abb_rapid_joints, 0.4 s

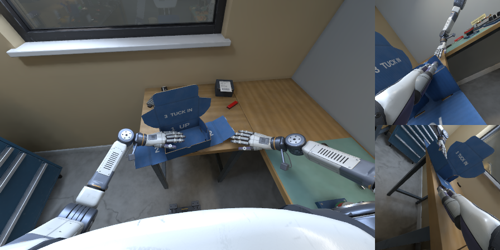R joints -5 73 -29 96 128 -29 -100, 436 -377 851, 31 7 -95, 43 88 20, 29, tips 56 104 74, 26 143 97, 4 153 103, -18 144 98, -40 123 86. L joints 16 20 -24 85 87 -71 -70, 466 47 868, -7 -47 -88, -14 88 -46, 30, tips 57 -103 74, 27 -144 96, 5 -154 102, -18 -144 98, -39 -120 89. Torso joints 798. Base. Head -7 52. Camera 123 -10 1502, 61 -7 -79, -12 -99 0
T_ROB_R: MoveAbsJ [-4.9,72.6,-28.9,95.7,128.1,-28.7,-99.6], vmax, fine, tool0;
T_ROB_R: g_MoveTo 29.1;
T_ROB_R: Set_thumb [56.0,103.7,74.1];
T_ROB_R: Set_index [26.3,143.1,96.9];
T_ROB_R: Set_middle [4.3,152.6,102.9];
T_ROB_R: Set_ring [-18.2,143.9,98.1];
T_ROB_R: Set_little [-39.7,122.5,85.6];
T_ROB_L: MoveAbsJ [16.1,20.2,-23.7,84.8,87.0,-71.2,-70.2], vmax, fine, tool0;
T_ROB_L: g_MoveTo 30.4;
T_ROB_L: Set_thumb [57.2,-103.5,74.2];
T_ROB_L: Set_index [27.1,-144.2,96.4];
T_ROB_L: Set_middle [4.9,-153.5,101.9];
T_ROB_L: Set_ring [-17.5,-144.3,98.0];
T_ROB_L: Set_little [-39.4,-120.0,88.9];
Set_torso [798.0];
Set_base [0.0,0.0,0.0];
Set_head [-6.7,52.1];

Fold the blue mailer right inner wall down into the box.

T_ROB_R: MoveAbsJ [9.6,74.7,-35.9,102.1,118.7,-40.0,-74.4], vmax, fine, tool0;
T_ROB_R: g_MoveTo 29.8;
T_ROB_R: Set_thumb [56.0,103.8,74.0];
T_ROB_R: Set_index [26.3,143.2,96.7];
T_ROB_R: Set_middle [4.4,153.5,101.5];
T_ROB_R: Set_ring [-17.7,145.5,96.6];
T_ROB_L: MoveAbsJ [15.7,19.7,-23.9,83.1,86.9,-70.9,-72.3], vmax, fine, tool0;
T_ROB_L: g_MoveTo 32.0;
T_ROB_L: Set_thumb [57.1,-102.2,76.1];
T_ROB_L: Set_index [27.1,-144.4,96.7];
T_ROB_L: Set_middle [4.4,-153.3,102.1];
T_ROB_L: Set_ring [-17.6,-144.5,97.8];
T_ROB_L: Set_little [-39.7,-123.3,83.1];
Set_torso [797.1];
